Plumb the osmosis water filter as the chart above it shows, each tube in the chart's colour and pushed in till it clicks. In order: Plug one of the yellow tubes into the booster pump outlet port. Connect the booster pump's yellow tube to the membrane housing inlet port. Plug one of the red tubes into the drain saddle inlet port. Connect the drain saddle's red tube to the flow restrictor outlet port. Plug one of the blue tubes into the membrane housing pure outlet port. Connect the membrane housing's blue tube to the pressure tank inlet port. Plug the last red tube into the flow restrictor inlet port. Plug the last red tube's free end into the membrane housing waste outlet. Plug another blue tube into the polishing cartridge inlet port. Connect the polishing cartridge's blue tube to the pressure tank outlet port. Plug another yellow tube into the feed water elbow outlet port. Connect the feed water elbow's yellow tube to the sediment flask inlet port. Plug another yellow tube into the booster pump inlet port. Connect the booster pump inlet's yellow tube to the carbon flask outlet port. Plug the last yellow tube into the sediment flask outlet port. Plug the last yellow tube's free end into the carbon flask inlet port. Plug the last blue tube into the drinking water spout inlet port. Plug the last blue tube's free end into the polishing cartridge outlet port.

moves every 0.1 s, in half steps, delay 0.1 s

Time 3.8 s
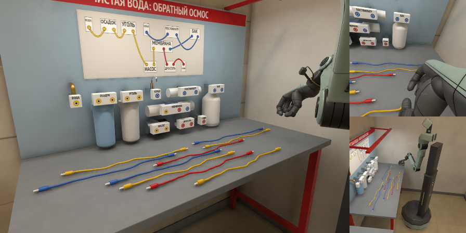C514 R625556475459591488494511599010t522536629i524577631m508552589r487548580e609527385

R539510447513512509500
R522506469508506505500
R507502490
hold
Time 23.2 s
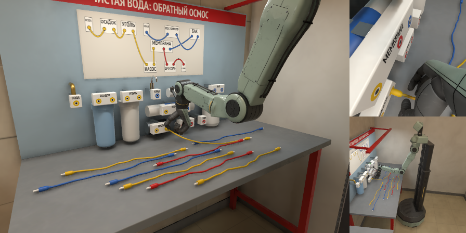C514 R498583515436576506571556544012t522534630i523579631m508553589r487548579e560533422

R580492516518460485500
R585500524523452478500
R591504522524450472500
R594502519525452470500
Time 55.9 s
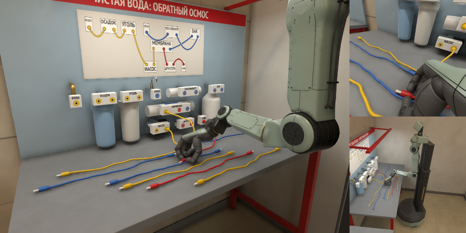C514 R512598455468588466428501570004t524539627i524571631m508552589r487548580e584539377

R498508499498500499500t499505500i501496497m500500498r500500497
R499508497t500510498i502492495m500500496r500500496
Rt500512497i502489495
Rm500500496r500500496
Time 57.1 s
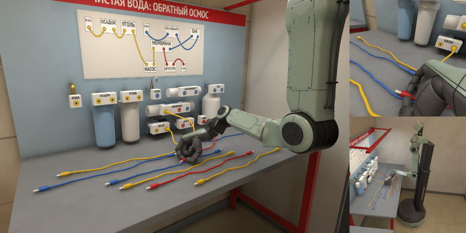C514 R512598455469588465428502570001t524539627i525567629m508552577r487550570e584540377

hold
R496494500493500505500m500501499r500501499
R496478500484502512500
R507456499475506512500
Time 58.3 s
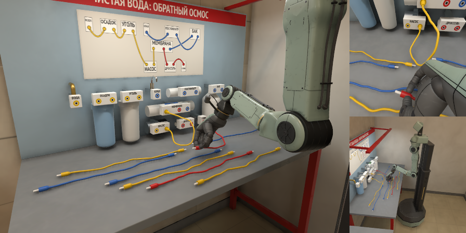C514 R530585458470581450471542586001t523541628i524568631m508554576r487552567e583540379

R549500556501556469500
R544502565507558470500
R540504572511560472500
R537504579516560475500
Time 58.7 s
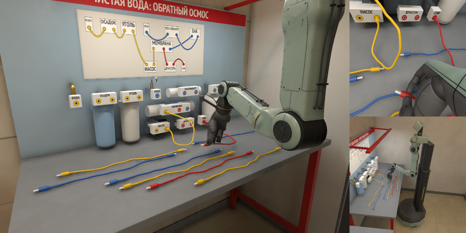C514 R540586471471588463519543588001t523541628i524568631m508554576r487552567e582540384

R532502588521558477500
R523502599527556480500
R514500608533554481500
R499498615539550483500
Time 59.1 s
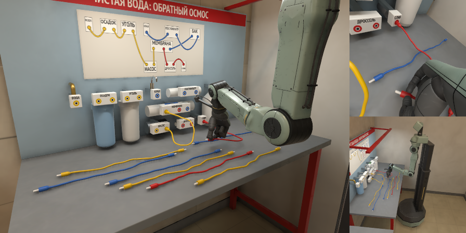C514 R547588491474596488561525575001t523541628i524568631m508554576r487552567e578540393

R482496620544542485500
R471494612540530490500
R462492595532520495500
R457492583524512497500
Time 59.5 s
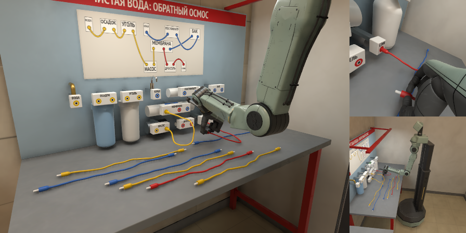C514 R545587517485596522583500555001t523541628i524568631m508554576r487552567e570538408

R455494578517508498500
R458494568512504500500
R466494554
R480496532
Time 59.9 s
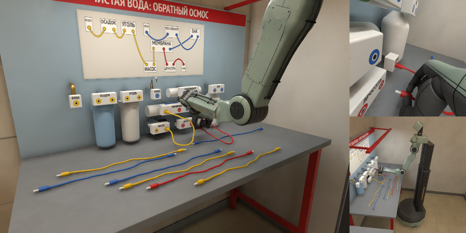C514 R536586535489593536587492549001t523541628i525568631m508554576r487552567e561533422

R493496512
R500498500t501511495i502489494
Rt500507497i501492496
Rt500505498i501494497
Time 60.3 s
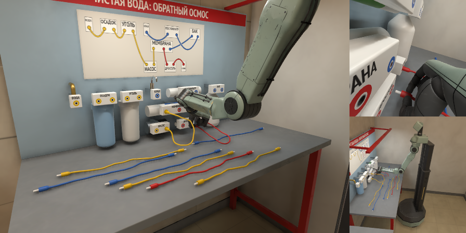C514 R533586539489592536587492549001t523541628i525568631m508554576r487552567e559531426

R497496501
R495494502
R494494503
R493498508
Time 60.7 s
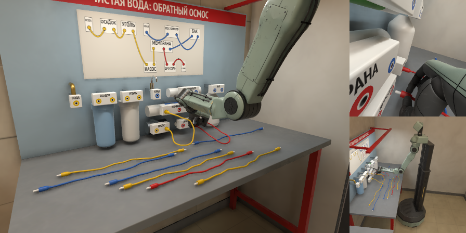C514 R533585539488592537587492549001t523540628i524568631m508554576r487552567e558531426

R493498510t500506497
R493500510
Ri501493496
Rt500507497
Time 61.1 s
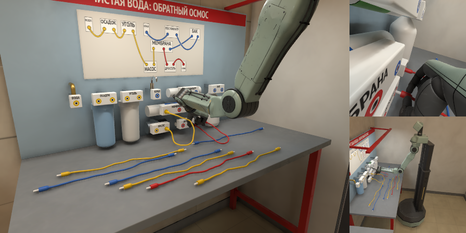C514 R531585541488592537587492549001t523541628i524568631m508554576r487552567e557530428

R500498500i502492496
Rt501508497
Rt501509496i502491495
R499500502t501515492i502485491m500499501r500499501
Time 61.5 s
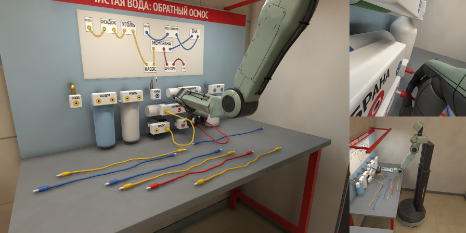C514 R531585541488592537587492549001t523541628i525568631m508554576r487552567e557530428

Rt503521488i504480486
R498498504t503524486i503477484
R495500504t504525485i501475482m500501500
R496500507t505523487i504478484m500501499r500501499
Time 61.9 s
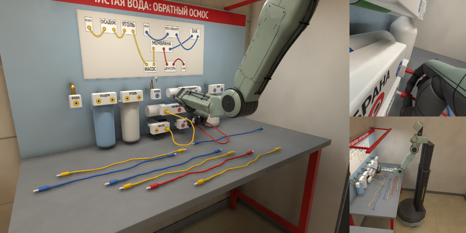C514 R531585542488592537587492549000t521541628i525568631m508553576r487551568e557530429

R495498509t504519490i504481488m500501498r499501498
R492496511t504518490i503482488
R490498515t505520488i505480486
Rt505523487i505478484m500500501r500500501
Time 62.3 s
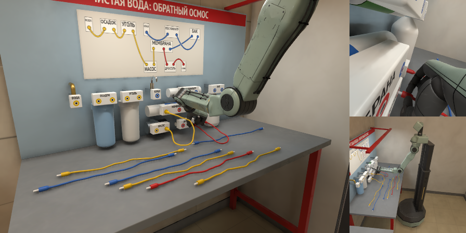C514 R530585543488592536587492549001t521541628i525568631m508555575r486552566e556529430

R493498508t506525485i505476482
hold
hold
R498498504t503516492i503484491
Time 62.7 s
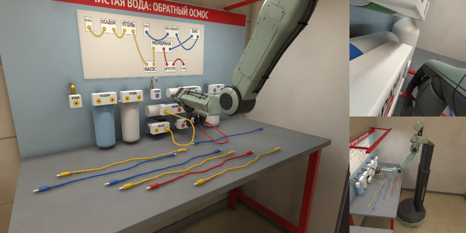C514 R530585544489592536587491549001t521541628i524568631m508555576r486552567e555529431

R501500498t501503499i501497499
Rt500499500i499500500
R499500497i499501500
R503500495t500499500
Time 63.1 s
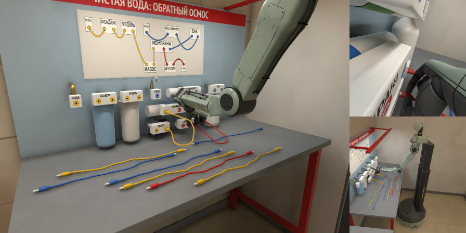C514 R530585543488592537587492549002t521541629i525568632m508555576r486552567e556529430

R506502489t500499499i500501499
R508508489t500495499i499504499
R510512490t500495500i498508499m500498505r500498505
R508508493t501497501i499507500m500499507r500499506
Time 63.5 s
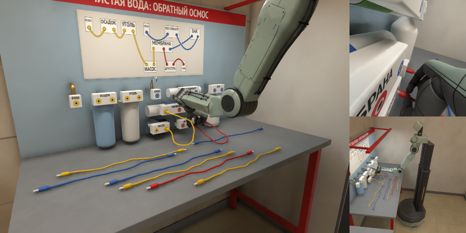C514 R531585542488592537587492549005t521539628i524570631m508555576r486552567e557530428

Rt501501501i500503500m500500507r500499506
R500500500i500499500m499500507r500499506
Rm499499506r501499505
Rm500499505r501498505
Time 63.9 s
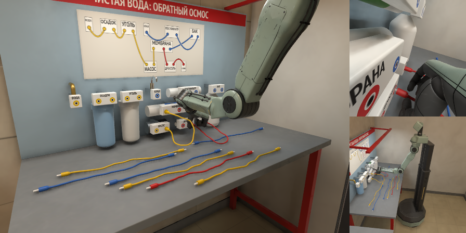C514 R532586541488592537587492549009t522537629i524576631m508553584r486550575e558531427

hold
R501502498i500498500m500500502r500499502
Rt500504500i500495500
hold
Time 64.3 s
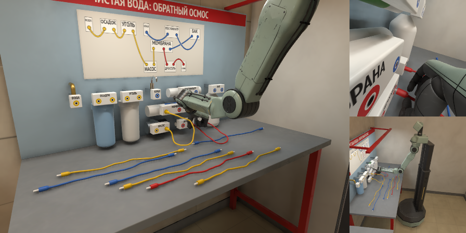C514 R532587541488592537587492549007t522537629i524574631m508552589r487548580e558531427

Ri501495500
Rt500503500i500495500
Ri501495500
Rt501504500i501495500
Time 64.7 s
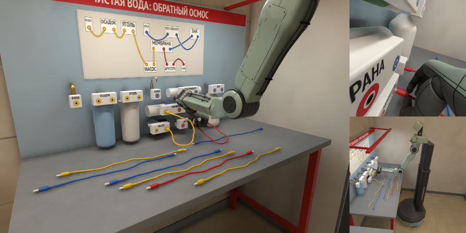C514 R532587541488592537587491549001t522541629i524569631m508552590r487548580e558531427

Rt500500499i500498499
Rt502510495i502490494m500500498r500500498
Rt503519490i504483489m500500496r500500496
Rt504525485i505477484
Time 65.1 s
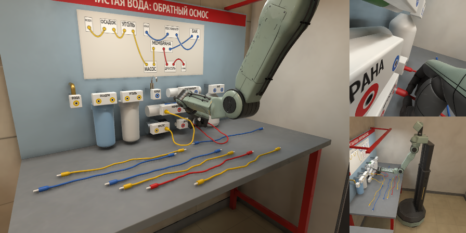C514 R532587540488592537587492549000t522542629i525566631m508552588r487548579e558531427

R497498501t504525485i505477484m500500496r500500496
R496498503t504526484i505476483m500500496r500500497
R492498507m500500496r500500497
R486496513i505476483m500500496r500501497
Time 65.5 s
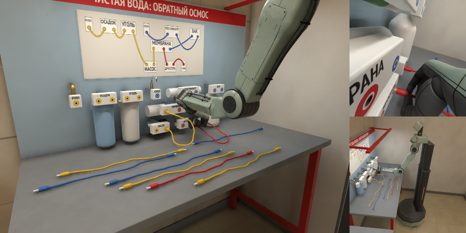C514 R532587541489592536587492548000t522544628i525565630m508552582r487548573e557530428

R481496519m500500496r500501497
R479494523m500500496r500501497
R478494524m500500497r500501497
R475494525m500501498
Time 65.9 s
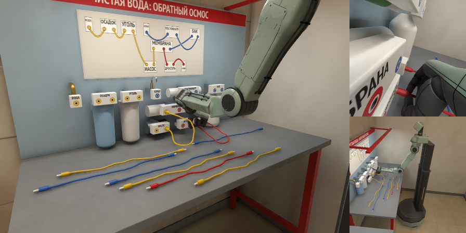C514 R531586542489592537587492548000t521545628i525566630m508552578r487550570e556530429

R477494522
R480496521m500501499r500502499
R487496511
R495498502
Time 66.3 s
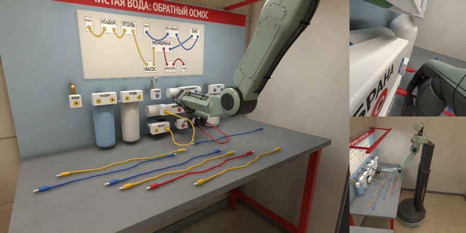C514 R531586542489592537587492548000t521545628i525566630m508554576r487552568e556529429

R497500501
R496500503499498497500
hold
hold
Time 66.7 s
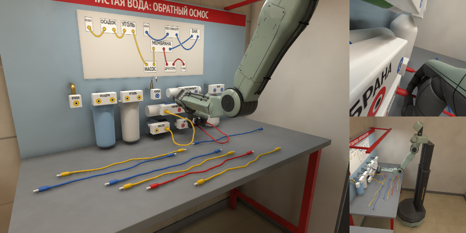C514 R531586542489592537587491548000t521545628i525565630m508554576r487552568e556530429

R497500501t505522487i505478485m500500501r500499500
R499500497t503510494i502491493m500499505r500498505
Rt502496499i499506499m500500507r500497509
R501496494t501491501i498512500m500499511r500500508
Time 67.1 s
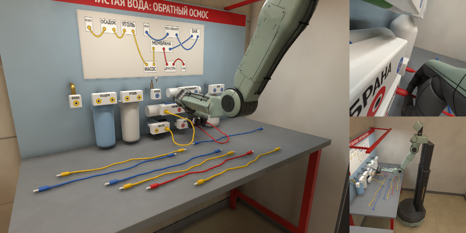C514 R531586542489592537587491549000t521544628i525566630m508553579r487550571e557530429

R511476481500498500500t500490502i498512501r500499507
R518456467497496501500i499508501m500500506
R516462470488482500500t500498500i500502500
R511476483479468497500i500499500
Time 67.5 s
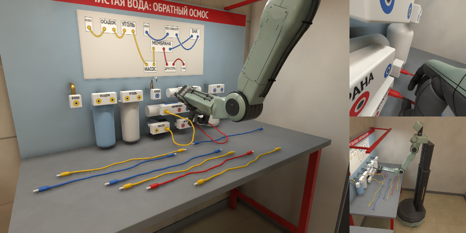C514 R534580537487593534585492552012t522534629i523579630m508552589r487549579e559532424

R508488493473456499500
R505494496472448501500t500501500
R507492492476444503500
R507488488478444506500
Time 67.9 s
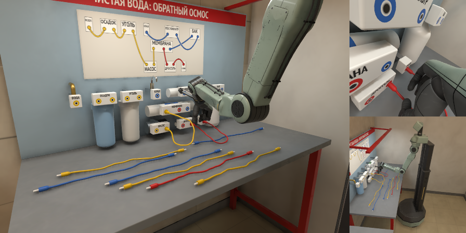C514 R535578533479598507557507582011t522535629i523578630m508553590r487549579e566534424

R509486480484442509500
R509482475489440512500
R509478466493438517500
R509472459496438520500
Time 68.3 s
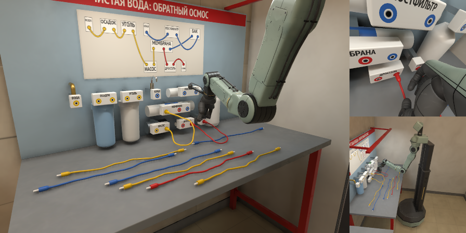C514 R536574528473596488521518596010t522536629i523578630m508553590r487549579e570534424

R511466451501438523500
R511462447506440526500
R510470448511446526500
R509484455513454523500
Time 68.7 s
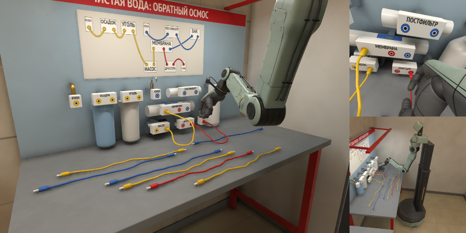C514 R538566517465591477472513595010t522536629i523578630m508553590r487549579e577536420

R507506467511468517500
R506536481506482510500
R503540490502492505500
R499522497
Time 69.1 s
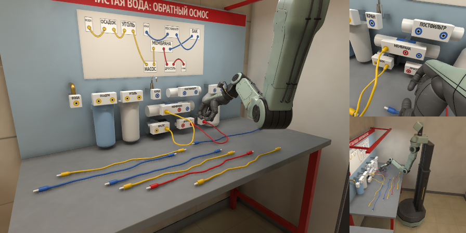C514 R539570510461589476452502587010t522536629i523578630m508553590r487549579e580537416

R500506500500500500500
hold
hold
R501522485
R500546470
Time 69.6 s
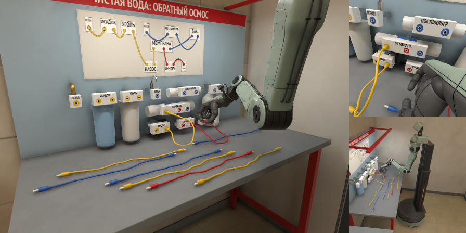C514 R539571510460589476451502587010t522536629i523578630m508553590r487549579e580537415

R493564467
R484570471500502500500
R475566487
R468556501
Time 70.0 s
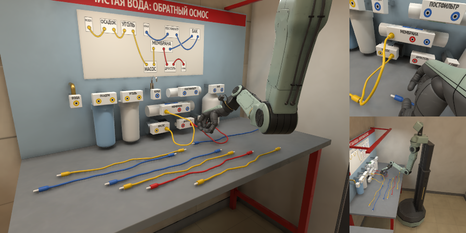C514 R538584504460589476452502588010t522536629i523578630m508553590r487549579e580539408

R470546509
R476540510i500498500
R487534507t500504500i501495500
R495530502
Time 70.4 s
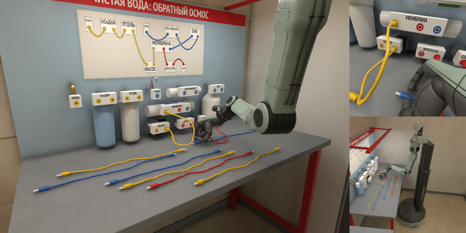C514 R531595505460588476452502588010t522536629i523577631m508553590r487549579e578539409

R498516499i500495500
R500504500t500502500i500495500
hold
Rt500497500i500499500
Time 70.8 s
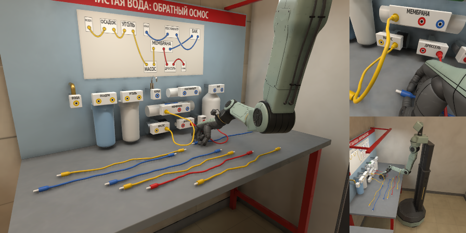C514 R531599505460589476452502588003t523539629i524571630m508553590r487549579e578538410

Rt500503498i501495498m500500498r500500499
Rt501509496i502490495m500499496r500500496
R502500496499500502500t501513495i502488494
R514486492493500510500i502489494m500500496r500500496
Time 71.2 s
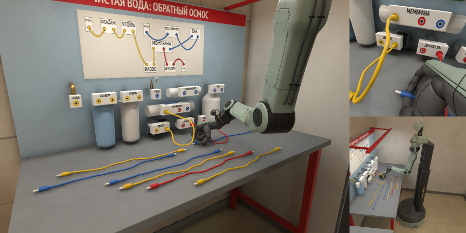C514 R531599506460589476452502588002t523540628i525568630m508552588r487549578e578538410

R528468486488502518500t501511496i502490496m500500496r500500497
R546454475486502522500t501509496i502491496m500500496r500500497
R558450461485500524500t501511495i502490495m500500496r500500497
R566458445489498519500t502512495i502488494m500500496r500501497
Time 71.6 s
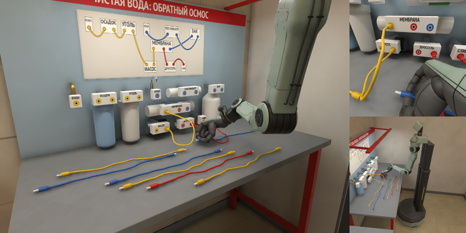C514 R536593502450582471453503588000t522541628i525568630m508552583r487549573e580539408

R571472429494498511500t502513494i502487493m500500496r500501497
R571480411m500500497r500501497
R570482401496500500500m500501498
R557480404487504500500m500501498r500501498
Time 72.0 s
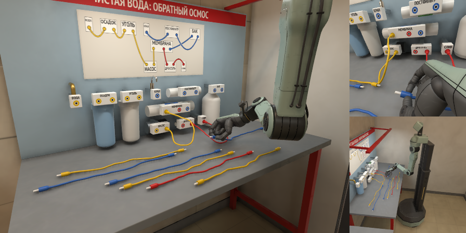C514 R551585487443575467453502588000t522541628i525568630m508552578r487550570e581540397

R539478421476510498500
R510482482464518494500
R481488544455526491500
R466488575451532489500
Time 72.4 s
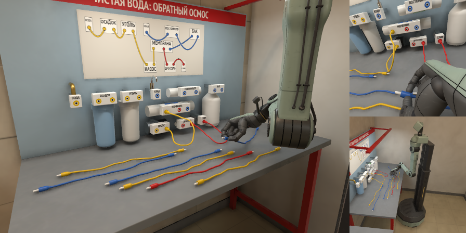C514 R559580472440570461461517591001t522541628i525568630m508553576r487551568e579540387

R461486579454536489500
R462482575460540490500
R462478570463544489500
R461474568466548488500
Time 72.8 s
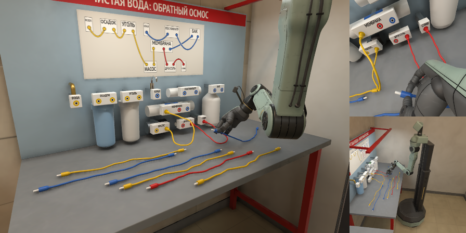C514 R550576490433559455492554584001t522541628i525568630m508553576r487551568e582539406

R461472568468550487500
R462472566471552486500
R466470563473554487500
R464466562476556489500
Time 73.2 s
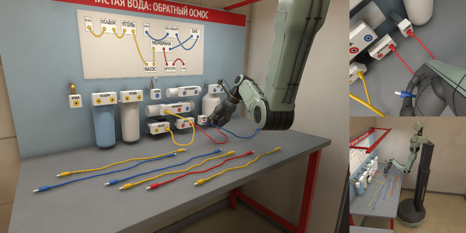C514 R542571504425557467523570567001t522541628i525568630m508553576r487551568e580537416

R464466562481554489500
R463468564484548491500
R460474569489538494500
R459482571495528497500
